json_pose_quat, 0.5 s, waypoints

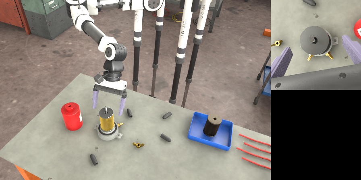R 775 159 130, 46 14 -88, 29 -96 0, 99. Camera 1217 595 808, -60 -41 -68, -58 81 2
{"arm": {"position": [0.775, 0.159, 0.130], "rotation": [0.038, -0.958, -0.140, -0.247], "gripper": 0.099}}

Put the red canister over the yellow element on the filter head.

{"arm": {"position": [0.788, 0.080, 0.168], "rotation": [0.018, -0.966, -0.078, -0.245]}}
